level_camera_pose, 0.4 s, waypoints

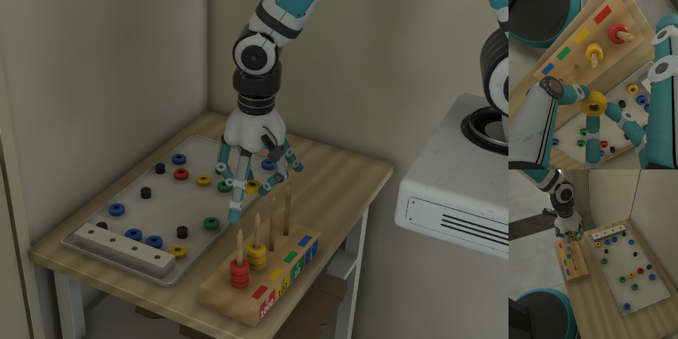R 21 724 1099, 0 100 0, -82 -1 58, 26, tips 0 -20 145, 100 -33 140, 13 18 145, -13 17 145, -95 -31 143. Base. Camera 915, 2 53 85, 100 -3 0
R505681525500600500418499558026t500500500i500500500m500500500r500500500l500500500 B500500500

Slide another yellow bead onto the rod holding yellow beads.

R508679515500600500413500550012t500511494i499500500m492490494r508491494l496498497
